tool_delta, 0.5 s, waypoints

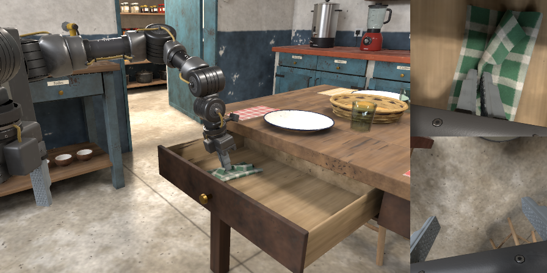R -246 241 333, 0 100 0, 13 0 99, 110. L 67 429 888, 26 95 14, 48 0 -88, 7. Camera 1084, 0 35 94, 100 0 0

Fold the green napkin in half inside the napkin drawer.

R500500500 L499501499500500500515
